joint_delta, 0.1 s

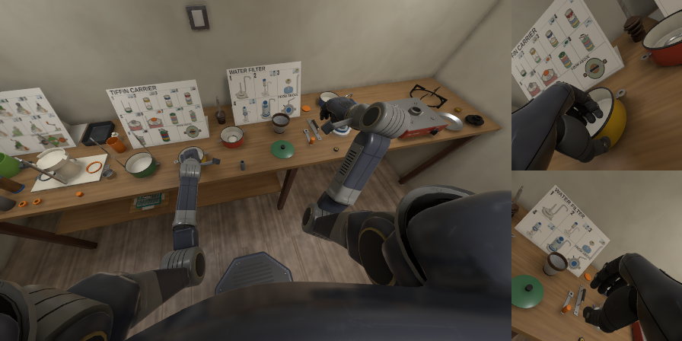R joints 13 27 18 117 15 -91 -28, 501 -350 332, 33 -11 -94, 94 2 33, 29, tips 15 25 125, 21 69 125, 4 69 125, -12 69 122, -28 71 109. L joints -25 22 24 65 -28 -33 25, 634 163 57, 29 5 -96, -94 -16 -29, 29, tips 15 -25 125, 21 -69 125, 4 -69 125, -12 -69 122, -28 -71 109. Torso joints 676. Base. Camera 102 -15 744, 52 -11 -84, -21 -98 0

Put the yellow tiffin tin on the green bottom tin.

R500500500500500500500499i500500499m500500500r500500500l500500500 L503502505462476535524499t500500500i500500499l500500500 B500500500
